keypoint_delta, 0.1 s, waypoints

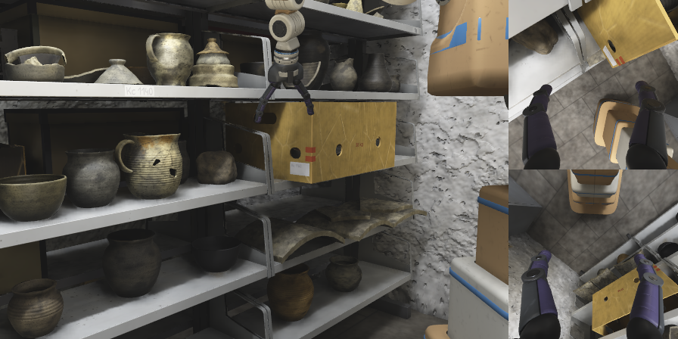R 541 -139 1141, 0 100 0, -100 0 -2, 126, tips 0 -74 146, 0 74 147. L 81 23 1255, 1 90 43, 96 -12 25, 126, tips 0 75 146, 0 -74 147. Camera 478, 0 14 99, 100 1 0

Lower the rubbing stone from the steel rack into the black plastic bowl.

R499501500501499501501499501 L485550481460431588516506511
